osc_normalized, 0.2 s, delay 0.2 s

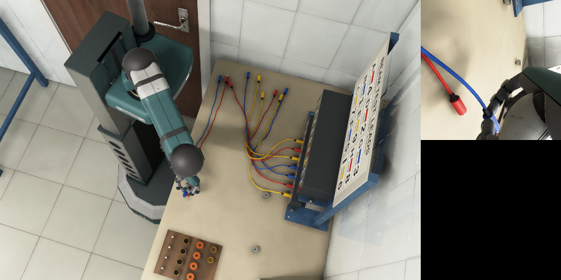R 291 -194 869, -1 -60 -80, 100 7 -6, 2, tips 18 34 106, 20 58 108, 7 45 63. Base. Camera 575 -499 2420, -18 33 -93, 88 47 -1

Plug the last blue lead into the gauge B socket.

[0.112, 0.241, 0.020, -0.036, 0.070, 0.295, 1.00, 0.004, 0.015, -0.012, 0.004, -0.010, -0.007, 0.000, 0.000, 0.000, 0.000, 0.000, 0.000]
